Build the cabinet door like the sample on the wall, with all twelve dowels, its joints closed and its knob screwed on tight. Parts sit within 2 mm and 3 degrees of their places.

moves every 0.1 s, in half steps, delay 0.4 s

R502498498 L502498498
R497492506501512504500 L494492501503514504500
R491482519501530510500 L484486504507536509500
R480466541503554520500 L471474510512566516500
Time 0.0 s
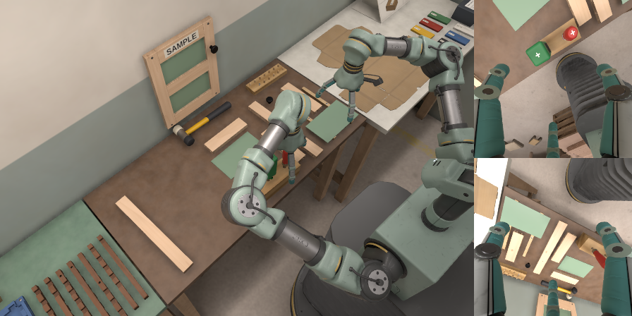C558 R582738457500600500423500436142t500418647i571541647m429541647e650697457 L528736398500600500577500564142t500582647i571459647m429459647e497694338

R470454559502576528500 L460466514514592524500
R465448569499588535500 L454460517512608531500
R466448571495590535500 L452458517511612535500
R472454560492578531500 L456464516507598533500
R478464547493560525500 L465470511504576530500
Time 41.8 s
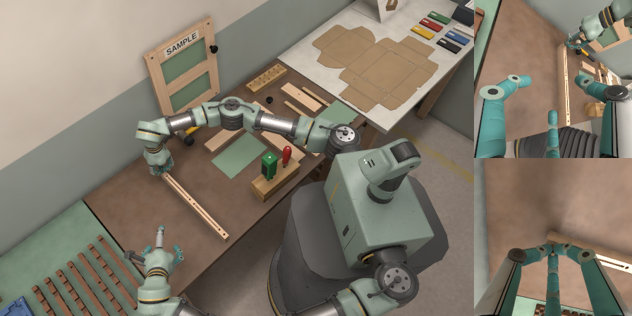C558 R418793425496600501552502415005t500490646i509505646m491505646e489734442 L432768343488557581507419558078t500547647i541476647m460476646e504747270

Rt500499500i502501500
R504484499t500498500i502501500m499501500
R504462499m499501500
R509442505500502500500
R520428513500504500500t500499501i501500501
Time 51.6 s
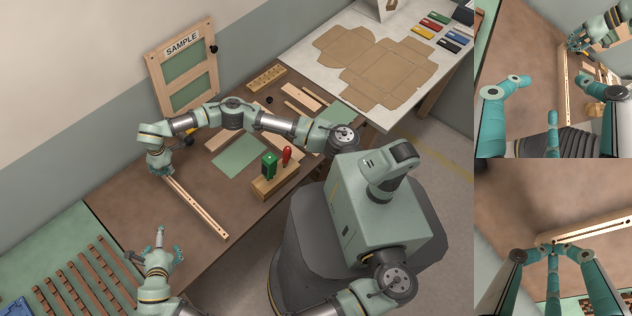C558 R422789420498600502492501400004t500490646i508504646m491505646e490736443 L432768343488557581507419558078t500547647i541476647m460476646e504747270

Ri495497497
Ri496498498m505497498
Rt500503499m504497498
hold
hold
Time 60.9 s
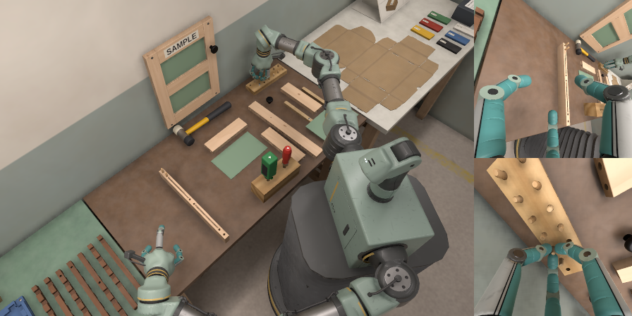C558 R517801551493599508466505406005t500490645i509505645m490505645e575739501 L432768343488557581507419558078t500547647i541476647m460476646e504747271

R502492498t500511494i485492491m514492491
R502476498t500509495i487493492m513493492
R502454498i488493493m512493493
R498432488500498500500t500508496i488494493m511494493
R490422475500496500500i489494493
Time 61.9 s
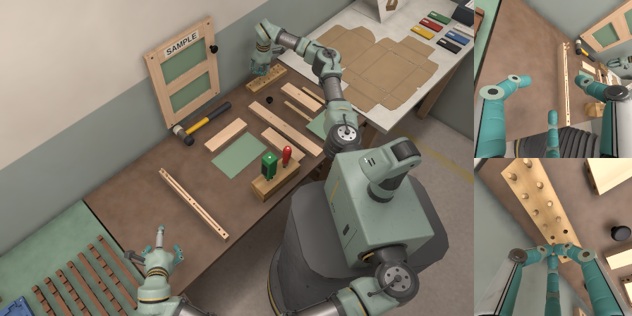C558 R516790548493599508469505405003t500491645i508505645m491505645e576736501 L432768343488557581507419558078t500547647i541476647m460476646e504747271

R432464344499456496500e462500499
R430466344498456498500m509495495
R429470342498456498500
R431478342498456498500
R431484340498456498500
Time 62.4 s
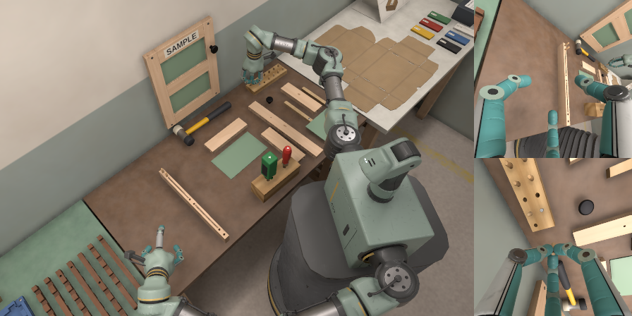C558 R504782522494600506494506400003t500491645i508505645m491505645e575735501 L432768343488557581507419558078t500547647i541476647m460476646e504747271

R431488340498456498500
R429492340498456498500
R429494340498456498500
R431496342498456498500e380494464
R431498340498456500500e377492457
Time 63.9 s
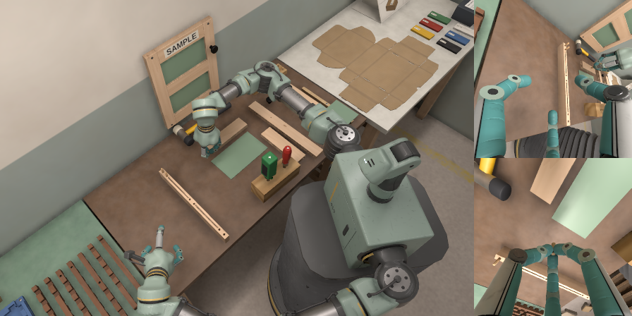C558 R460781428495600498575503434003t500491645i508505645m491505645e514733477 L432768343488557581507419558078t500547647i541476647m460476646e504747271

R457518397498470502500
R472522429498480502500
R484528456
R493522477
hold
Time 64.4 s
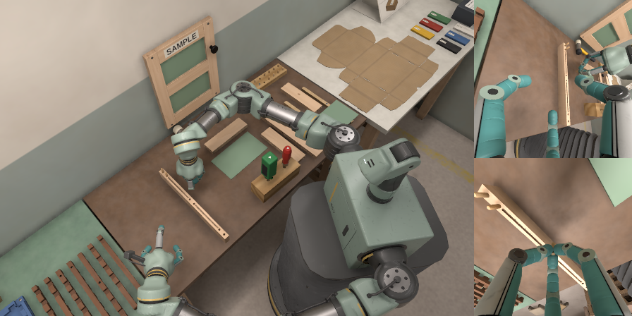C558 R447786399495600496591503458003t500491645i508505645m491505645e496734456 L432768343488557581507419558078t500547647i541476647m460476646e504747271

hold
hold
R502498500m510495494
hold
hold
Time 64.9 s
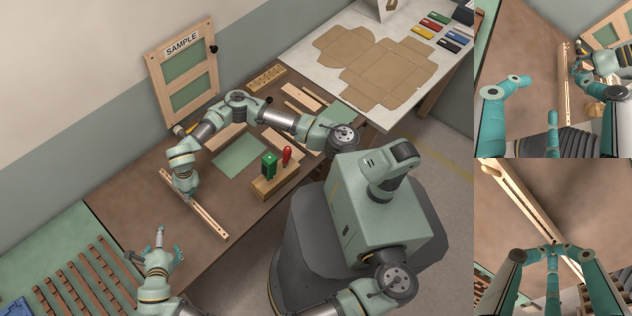C558 R445789395495600495592503461003t500491645i508505645m491505645e494737452 L432768343488557581507419558078t500547647i541476647m460476646e504747271

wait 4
R504500497499498496500
R504504497499498492500
R504512497499498492500
R504516499
R504518499
R502516500
R502510500
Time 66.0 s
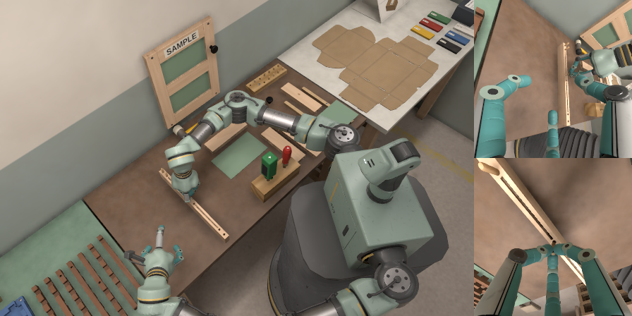C558 R445790395498600495592500461003t500491645i508505645m491505645e493737451 L432768343488557581507419558078t500547647i541476647m460476646e504747271

hold
Ri489495493m511495493
Rt500508496i488495493m512494493
Ri488494493
Rt500509495i487493492m513493492
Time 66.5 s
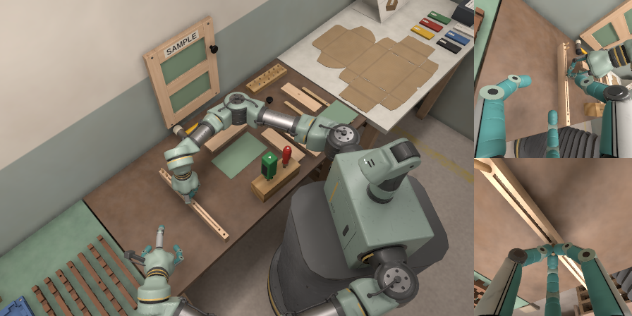C558 R446793395498600495592499462003t500491645i508505645m491505645e493739451 L432768343488557581507419558078t500547647i541476647m460476646e504747271

hold
Ri486493492
hold
Rt500510495m514493492
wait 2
Rt500505498i493496496m507496496
Rt500499500i499500500m500499500
Rt500498500i501501500m499501500
Rt500497500i502501500m498501500
Ri502501500m498502500
hold
Rm499501500
Rt500498500i501501500
R502484500t500497501i502501501m499501501
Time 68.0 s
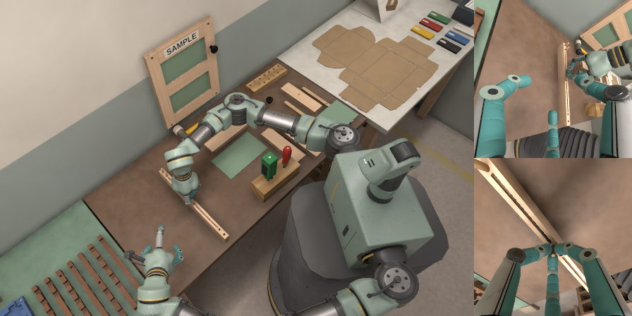C558 R446794395499600495592499462009t500488645i511506645m489506645e493739451 L432768343488557581507419558078t500547647i541476647m460476646e504747271

R502464498t500496501i503501501m498501501
R505442503500502500500i502501501
R510432513500504500500m498501501
R523438535500510500500i501501500
R537460563500516498500
R554480595502524498500
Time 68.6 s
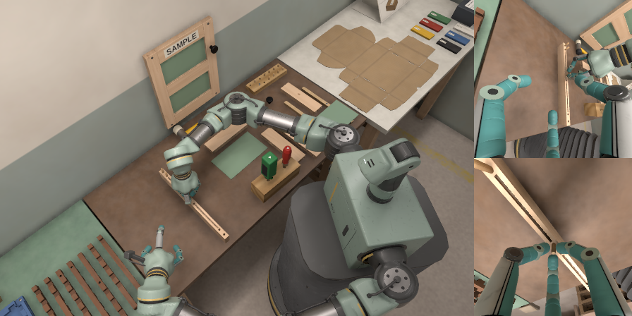C558 R446790395498600495592499462014t500484646i513507646m487507646e493737451 L432768343488557581507419558078t500547647i541476647m460476646e504747271

R566490622502532498500
R576494639502536498500
R581496646502538498500
R583496648502538498500
R583496648502540498500
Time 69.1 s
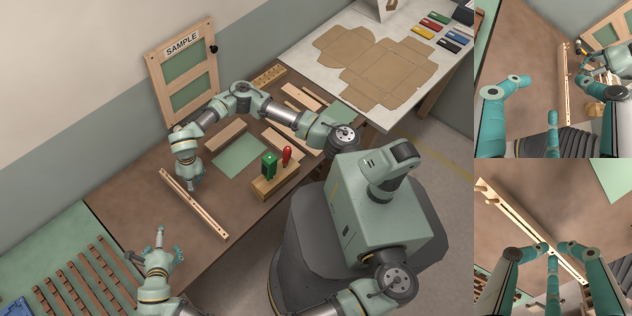C558 R454782411498600495586499449016t500484646i514508646m486508647e501733463 L432768343488557581507419558078t500547647i541476647m460476646e504747271

R583496648502540498500
R583498648502538498500
R583498648502538498500
R583496648502538498500
R583496648502538498500
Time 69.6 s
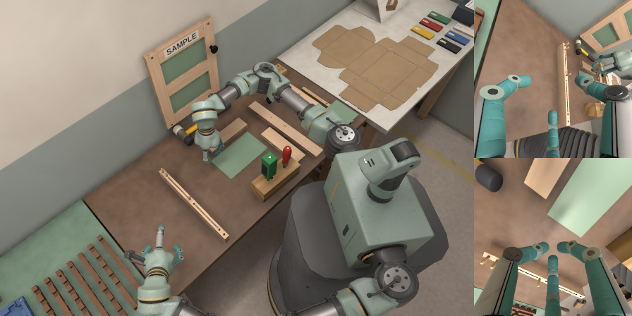C558 R468782438498600496571498430016t500484646i514508646m486508647e523734484 L432768343488557581507419558078t500547647i541476647m460476646e504747271

R583496648502540498500
R581496648502540498500
R581496648502540498500
R581498648502538498500
R583502648502538498500e591502514
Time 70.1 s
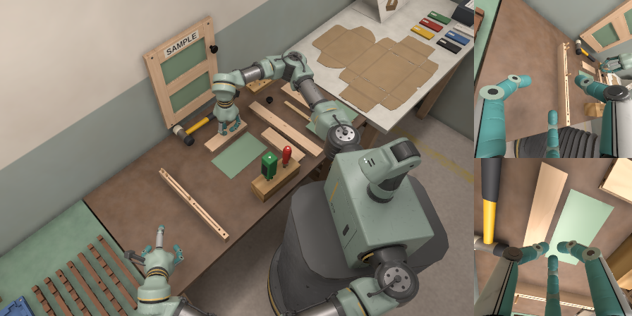C558 R484782468499600497550498413016t500484646i514508646m486508647e549734497 L432768343488557581507419558078t500547647i541476647m460476646e504747271

R583508648504538497500e582504507
R583512648504540499500e571506504
R581516646504540499500
R581522646502540500500
R581526646502538500500
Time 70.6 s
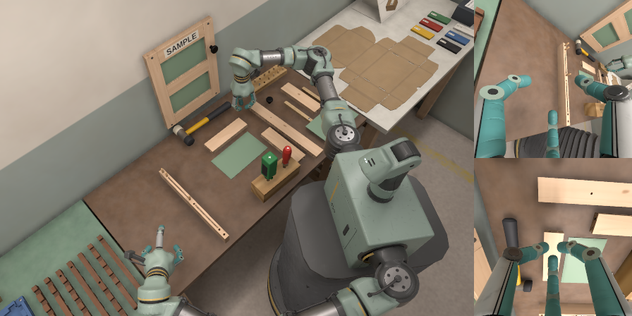C558 R499783497500600498525498403016t500484646i514508646m486508647e570734501 L432768343488557581507419558078t500547647i541476647m460476646e504747271

R583530646502538500500
R580530640504538499500e508506501
R575528633504536499500e492508503
R564524612504530499500
R548516586502524500500
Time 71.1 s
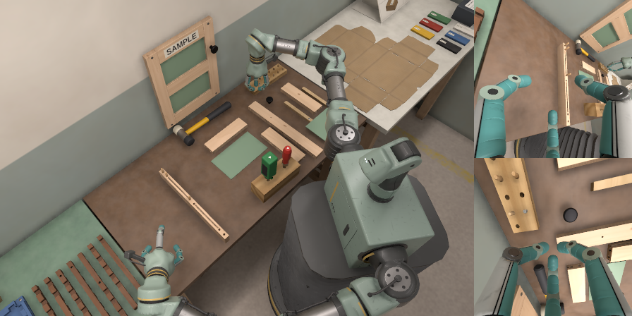C558 R515788527499600498499498400016t500484646i514508646m486508647e580734500 L432768343488557581507419558078t500547647i541476647m460476646e504747271

R534510556502516500500
hold
hold
hold
hold
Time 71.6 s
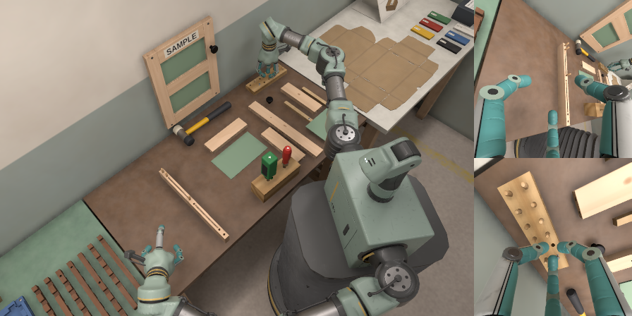C558 R527793549500600499478499402016t500484646i514508646m486508647e578735501 L432768344488557581507419558078t500547647i541476647m460476646e504747271

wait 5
R504514499
R506532497
R506542497
R504540497t500504500i497498500m503498500
R504526497m504498500
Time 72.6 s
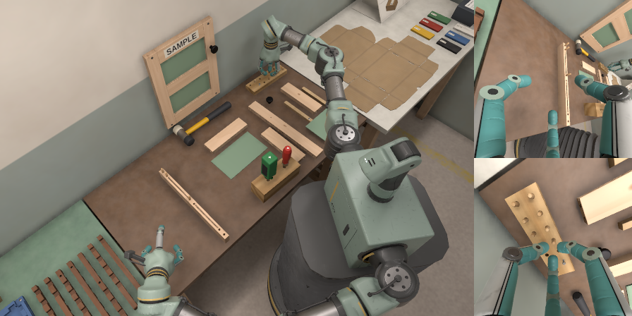C558 R527794550500600500477500403016t500484646i514508646m486508647e578735501 L432768343488557581507419558078t500547647i541476647m460476646e504747271

Rt500505500i496498500m504498500
Rt500501500i499500500m501500500
R502498498t500505498i494496497m507496497
Rt500510495i487493493m513492492
Rt500513493i484491490m517490489
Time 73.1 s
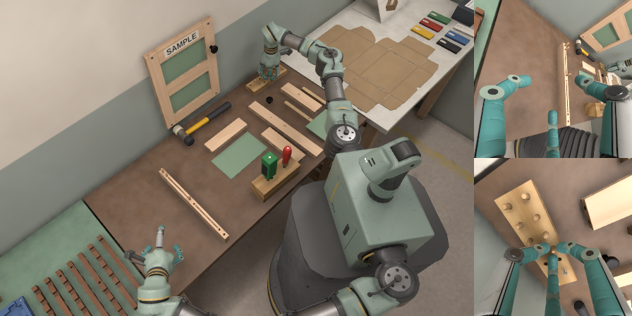C558 R528801550500600500477500403011t500487646i512507646m488507647e578737501 L432768343488557581507419558078t500547647i541476647m460476646e504747271

Rt500510495i487493492m513492492
R502494498t500509495i488493493m512493492
R502476498i489494493m511494493
R501456496
R501434490t500508496i489494494
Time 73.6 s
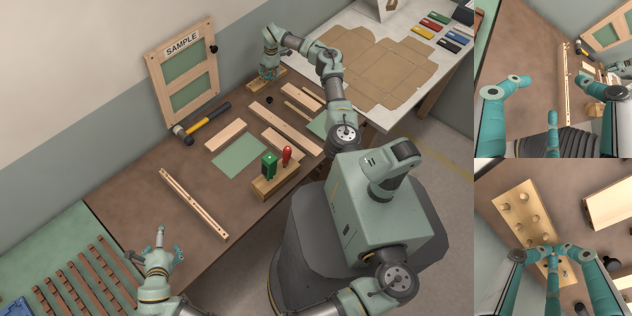C558 R528801550500600500477500403003t500491645i508505645m492504645e578737501 L432768343488557581507419558078t500547647i541476647m460476646e504747271

R497426478500498500500e504488501
R490440455500488500500
R478460426500476500500m511494494
R467478394500466500500
R459486366500458500500
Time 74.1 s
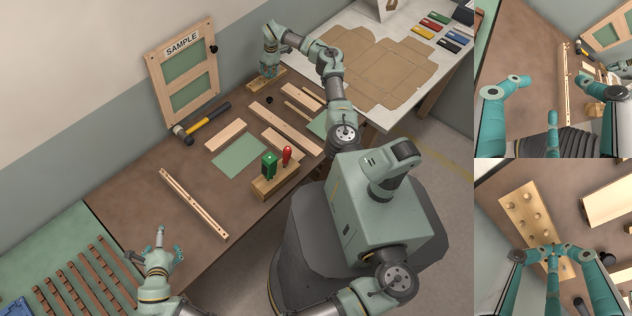C558 R528795550500600500477500403003t500491645i509505645m492504645e579735501 L432768343488557581507419558078t500547647i541476647m460476646e504747271

R454490347500454500500i490494494m510495494e518504499
R451492339500450500500t500507496i491495494e502506500
R451492337500450498500e484506502
R451492335498450498500i491495495m509495495e468504504
R451490335498450498500m509495494e454502504
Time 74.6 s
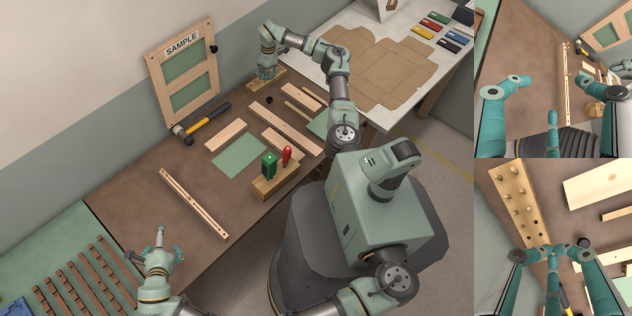C558 R522788532500600501496501400003t500491645i509505645m492504646e585734500 L432768343488557581507419558078t500547647i541476647m460476646e504747271

R451490335498450500500t500508496i490494494m510494494e440502504
R449490336498450500500e424502503
R447492338498450500500
R445492338498450500500
R441494341498450500500
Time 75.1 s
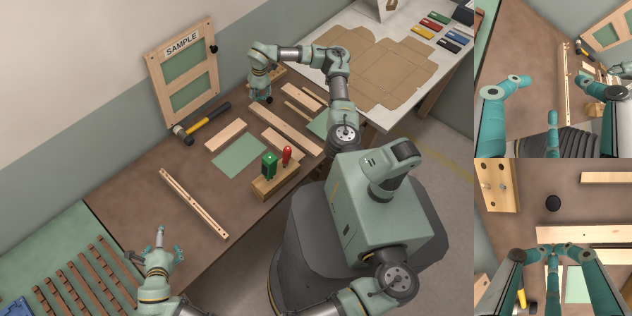C558 R510787497500600501533501406003t500491645i509505645m492505645e580735500 L432768343488557581507419558078t500547647i541476647m460476646e504747271

R439494341498450500500
R435494341498450500500
R434496344500450500500
R432498344500452500500e342494441
R428498346500450500500e341492429
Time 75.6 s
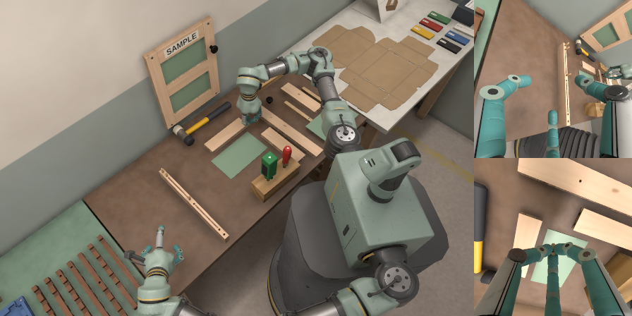C558 R500786468500600501560500420003t500491645i509505645m492504645e560734499 L432768343488557581507419558078t500547647i541476647m460476646e504748271

R422496347498450500500e345488417
R419496352498450500500e352492406
R413496355498450500500
R405496358498450502500
R400498363500450502500
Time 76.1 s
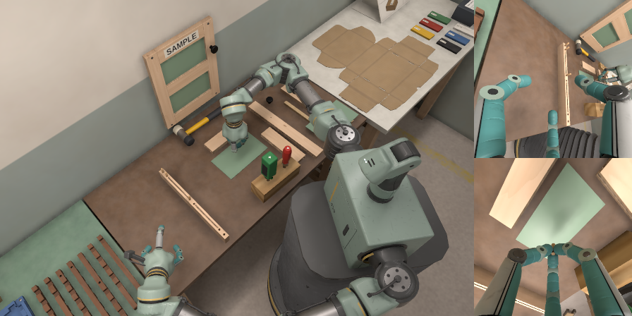C558 R486786438501600501583500445003t500491645i509505645m492504645e529733488 L432768343488557581507419558078t500547647i541476647m460476646e504747271

R397498369500452502500
R398498375500454502500
R410498393498458502500
R430500415498464500500
R454510444498476502500
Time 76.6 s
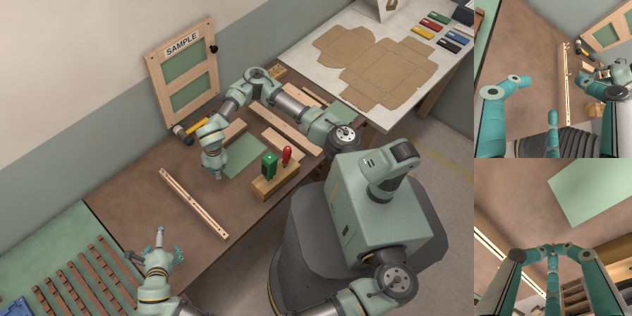C558 R467786410501600501597499476003t500491645i509505645m492504645e503731466 L432768343488557581507419558078t500547647i541476647m460476646e504748271

R471520466
R485520482500496502500
hold
R499504496
hold
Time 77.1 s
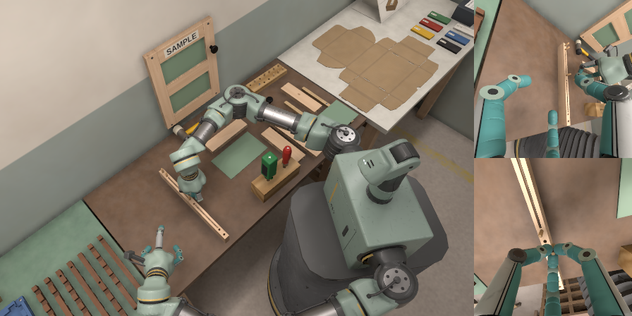C558 R451787391500600500600500502003t500491645i509505645m492504645e492730449 L432768343488557581507419558078t500547647i541476647m460476646e504748271

hold
hold
hold
hold
hold
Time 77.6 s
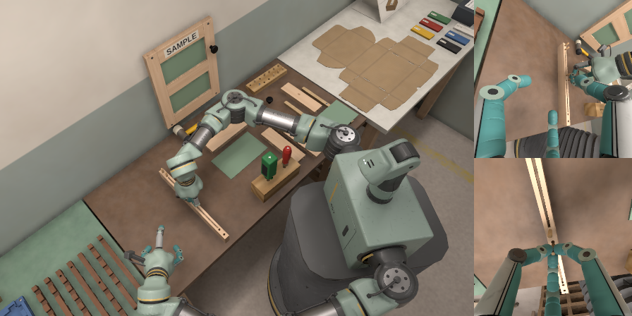C558 R450789390500600500600500502003t500491645i509505645m492504645e492732447 L432768343488557581507419558078t500547647i541476647m460476646e504748271

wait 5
R504498501
hold
hold
hold
hold
R500502498
R500508498i489494493m510495494
R500514498498498500500
R502516498
R502516498
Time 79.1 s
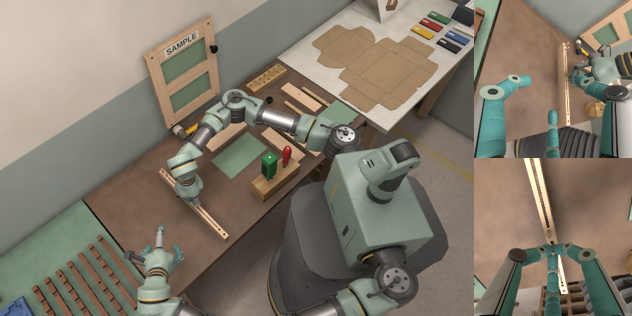C558 R450790390500600500600500502003t500491645i509505645m492504645e492732448 L432768343488557581507419558078t500547647i541476647m460476646e504748271

R504514497m511494494
R502508500
R502506500
Ri489494494
hold
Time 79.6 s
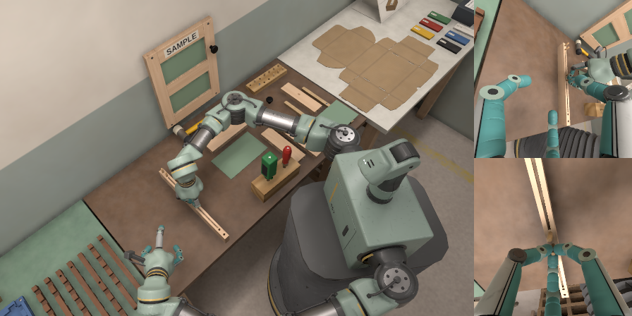C558 R450793390500600499600500503003t500491645i509505645m492505645e492734448 L432768343488557581507419558078t500547647i541476647m460476646e504748271

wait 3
Rt500504498i494497497m506497497
Rt500499500i499500500m501500500
Rt500498500i501501500m499501500
Rt500497500i502501500m498501500
Rt500497500i503501500m497501500
hold
hold
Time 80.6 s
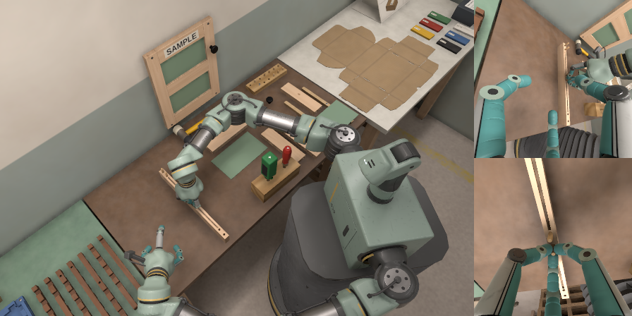C558 R450793390500600499600500503005t500489645i510506645m491505646e492734448 L432768343488557581507419558078t500547647i541476647m460476646e504748271

Rt500498500i501501500m498501500
R504484499t500498501i501501501
R502462500t500498501i501501501m498502501
R507440505500502500500i501501501
R512428514500506500500t500499500i501501500
R525432537502512502500t500499500
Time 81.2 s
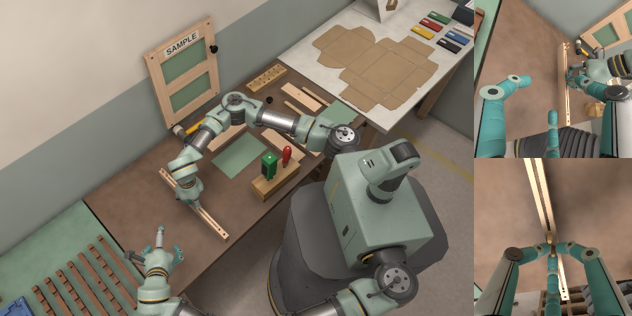C558 R450794390500600499600500503013t500485646i513507646m488507646e492734448 L432768343488557581507419558078t500547647i541476647m460476646e504748271

R541446565502520502500m499500500
R560460595502528502500
R575468621502536502500
R586470637502542502500
R589472647502544502500
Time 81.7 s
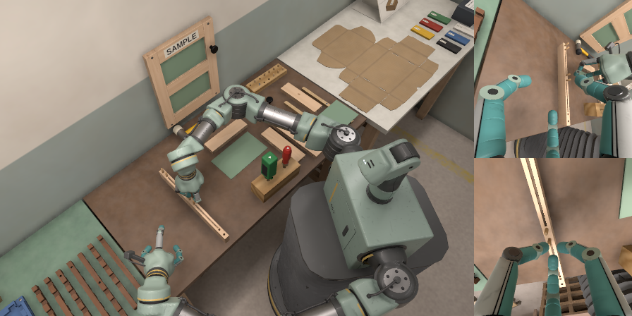C558 R453782395499600500600501498016t500484646i514508646m486508647e494727452 L432768343488557581507419558078t500547647i541476647m460476646e504748271

R589474649502544502500
R586478652502544502500
R584484652502544502500
R580488654500544502500
R578494657500544502500
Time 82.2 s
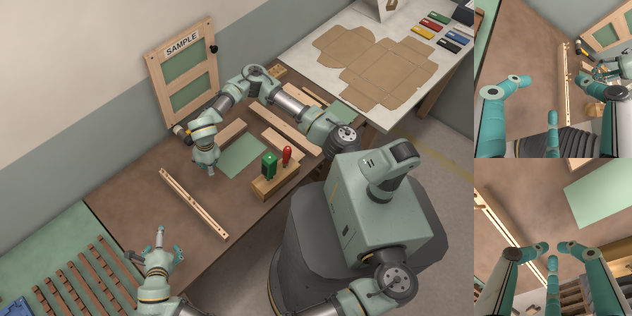C558 R468777421498600501596503471017t500484646i514508646m486508647e513726476 L432768343488557581507419558078t500547647i541476647m460476646e504748271

R577496659500544502500
R575500659502546502500
R573502659502546502500
R571508658502546502500
R569514660502544502500
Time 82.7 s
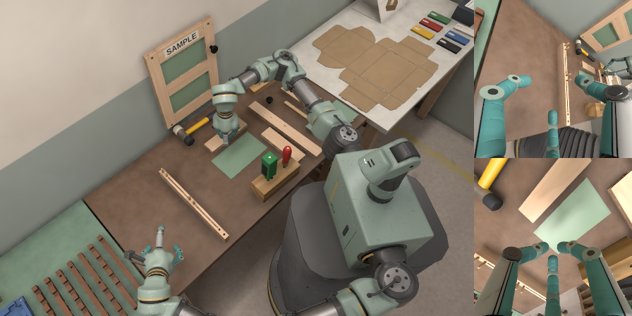C558 R483775453496600502582504444017t500484646i514508646m486508647e540730494 L432768343488557581507419558078t500547647i541476647m460476646e504748271

R567520660502544502500
R565526661503544504500
R565528661503544504500e583520503
R565532661503544504500e571518500
R563532661501544504500e552518499
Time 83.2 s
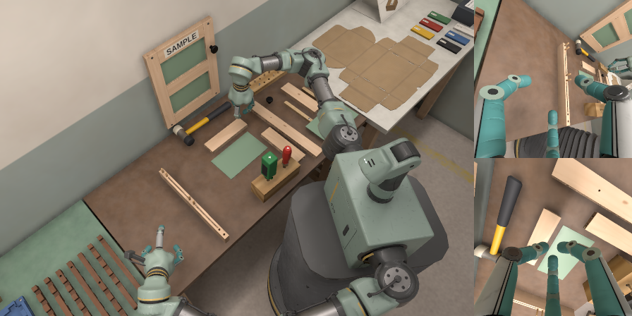C558 R497777485496600504561505421017t500484646i514508646m486508647e565736500 L432768343488557581507419558078t500547647i541476647m460476646e504748271

R563534661501544504500e538518497
R561534659501546506500
R563534659503546506500
R560534655503544504500
R559530649503540504500
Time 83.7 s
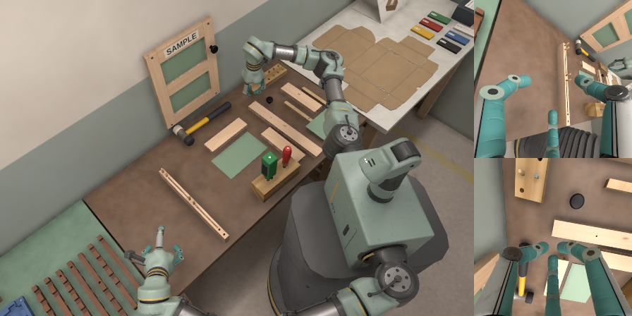C558 R508784517495600505535506406017t500484646i514508646m486508647e579740500 L432768343488557581507419558078t500547647i541476647m460476646e504748271

R550526626503536504500e464500503
R538518598503528504500e464498501
R525510563e468502500
R513502533502510502500
hold
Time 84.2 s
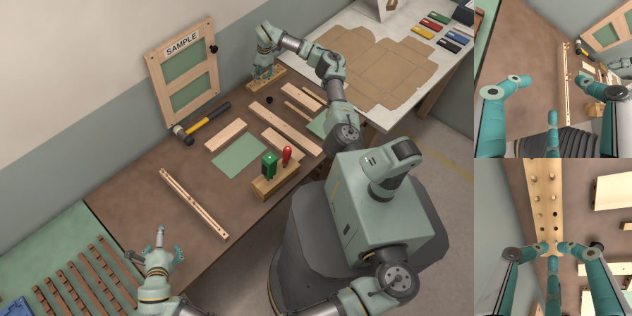C558 R520791548494600506506507400017t500484646i514508646m486508647e579740500 L432768343488557581507419558078t500547647i541476647m460476646e504747271

hold
hold
hold
hold
hold
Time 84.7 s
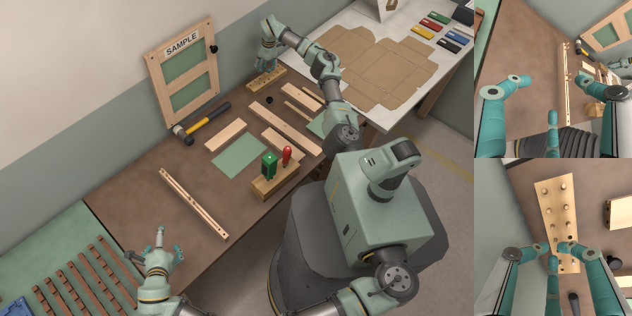C558 R522793556493599508497508400017t500484646i514508646m486508647e575741501 L432768343488557581507419558078t500547647i541476647m460476646e504747271

hold
R504496497
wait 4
R502496498
hold
hold
R503512495
R505530495
R508540497
R506540497t500504501i497498501m504498500
R504526497m505497500
R504514497t500505500i496498500
